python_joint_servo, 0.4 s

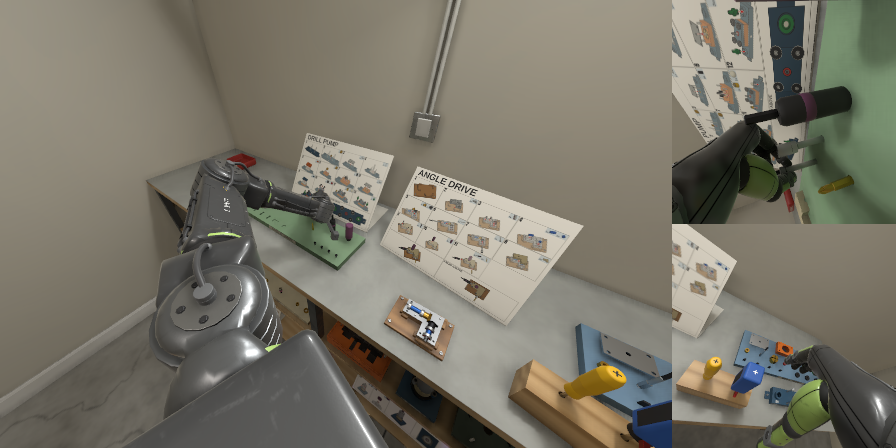R joints 92 51 -64 120 -109 99 -118, 457 -191 314, 0 0 -100, 100 0 0, 96, tips 15 -12 123, 21 106 124, 4 106 125, -13 107 122, -28 104 102. L joints 90 81 -126 85 15 -57 49, 402 718 70, -24 79 -56, -96 -29 0, 0, tips 16 -36 124, 17 -55 126, 6 -44 68, -10 -40 60, -21 -39 54. Torso joints 456. Base. Head 55 40. Camera 71 72 595, 44 63 -64, 82 -57 0
right.servo_j([1.604, 0.898, -1.109, 2.099, -1.909, 1.719, -2.053])
right.gripper.move(0.096)
right.move_thumb(0.015, -0.012, 0.123)
right.move_index(0.021, 0.106, 0.124)
right.move_middle(0.004, 0.106, 0.125)
right.move_ring(-0.013, 0.107, 0.122)
right.move_little(-0.028, 0.104, 0.102)
left.servo_j([1.579, 1.419, -2.200, 1.482, 0.258, -0.991, 0.852])
left.gripper.move(0.000)
left.move_thumb(0.016, -0.036, 0.124)
left.move_index(0.017, -0.055, 0.126)
left.move_middle(0.006, -0.044, 0.068)
left.move_ring(-0.010, -0.040, 0.060)
left.move_little(-0.021, -0.039, 0.054)
torso.move(0.456)
base.move(0.000, 0.000, 0.000)
head.move(0.963, 0.697)

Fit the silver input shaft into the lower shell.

left.servo_j([1.596, 1.434, -2.189, 1.499, 0.265, -1.001, 0.821])
left.move_thumb(0.016, -0.043, 0.122)
left.move_index(0.018, -0.048, 0.123)
left.move_middle(0.006, -0.044, 0.064)
left.move_ring(-0.010, -0.041, 0.057)
left.move_little(-0.021, -0.040, 0.053)
head.move(0.962, 0.697)
